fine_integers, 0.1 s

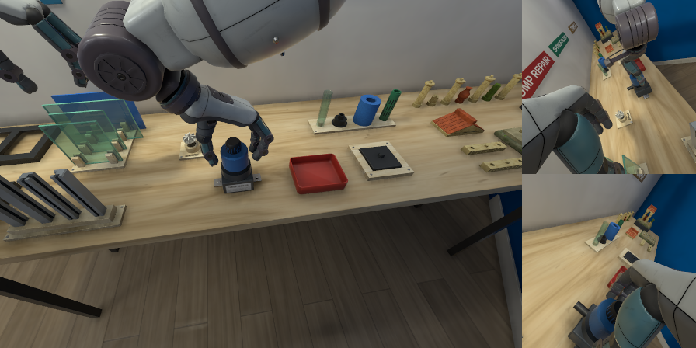R 579 87 945, 1 1 -100, 41 -91 0, 71, tips 21 12 153, 30 104 155, 5 104 155. L 604 408 1086, 0 0 -100, -42 91 0, 61, tips 21 -17 153, 30 -99 155, 6 -99 154. Camera 245 6 1266, 66 4 -75, 7 -100 0
57909,8658,94536,-30672,-6491,-226,7148,2146,1213,15337,2972,10423,15484,535,10378,15489,60414,40775,108588,6698,-30662,-50,6132,2120,-1710,15307,2976,-9870,15462,595,-9894,15444

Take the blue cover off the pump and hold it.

57875,8637,94487,-31028,-5083,-50,7121,2146,1245,15336,2997,10470,15484,538,10399,15489,60437,40727,108604,6698,-30662,-34,6155,2180,-1626,15325,2971,-9891,15464,596,-9914,15448
